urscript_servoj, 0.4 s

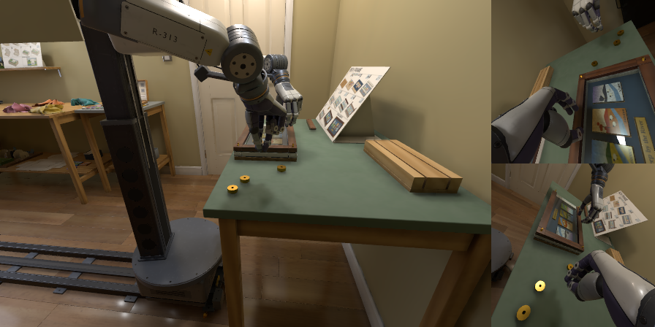R joints -35 72 9 110 98 -45 -58, 362 -384 903, 0 0 -100, 54 84 0, 0, tips 15 45 122, 24 51 125, 5 51 126, -10 42 61, -22 40 55. L joints 53 16 -79 87 57 -50 -5, 492 -92 891, 1 0 -100, -31 95 -1, 32, tips 15 -23 124, 24 -70 125, 6 -71 125, -10 -40 66, -21 -39 59. Torso joints 810. Base. Camera 299 -889 1078, 5 92 -40, 100 -6 -3
servoj([-0.6136, 1.2495, 0.1563, 1.9153, 1.7118, -0.7915, -1.0182]) # right
rq_move(255) # right
set_thumb([0.015, 0.045, 0.122]) # right
set_index([0.024, 0.051, 0.125]) # right
set_middle([0.005, 0.051, 0.126]) # right
set_ring([-0.010, 0.042, 0.061]) # right
set_little([-0.022, 0.040, 0.055]) # right
servoj([0.9222, 0.2876, -1.3835, 1.5220, 0.9902, -0.8694, -0.0806]) # left
rq_move(169) # left
set_thumb([0.015, -0.023, 0.124]) # left
set_index([0.024, -0.070, 0.125]) # left
set_middle([0.006, -0.071, 0.125]) # left
set_ring([-0.010, -0.040, 0.066]) # left
set_little([-0.021, -0.039, 0.059]) # left
set_torso([0.810])
set_base([0.000, 0.000, 0.0000])

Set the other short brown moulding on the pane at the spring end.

servoj([-0.6119, 1.2504, 0.1539, 1.9152, 1.7105, -0.7910, -1.0169]) # right
set_thumb([0.015, 0.046, 0.122]) # right
set_index([0.023, 0.049, 0.125]) # right
set_middle([0.005, 0.050, 0.125]) # right
set_ring([-0.011, 0.041, 0.060]) # right
set_little([-0.021, 0.040, 0.054]) # right
servoj([0.9024, 0.4299, -1.3073, 1.5265, 0.8908, -0.8534, 0.1242]) # left
set_little([-0.021, -0.039, 0.060]) # left
set_base([0.000, 0.000, 0.0001])
